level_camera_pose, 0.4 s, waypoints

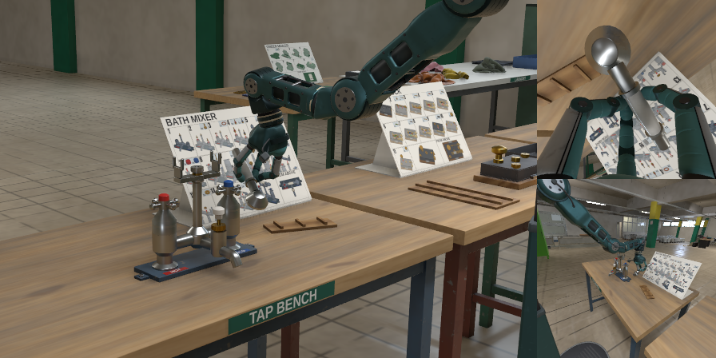R -29 464 1926, -30 89 35, -76 -44 47, 12, tips 0 -7 146, 27 16 152, -4 2 150. Base. Camera 1465, 0 24 97, 100 -1 0
R493616732470589535424456547012t500500500i500500500m500500500 B500500500

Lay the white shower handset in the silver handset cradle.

R482607725465590526408462507016t500515490i464481478m530481471
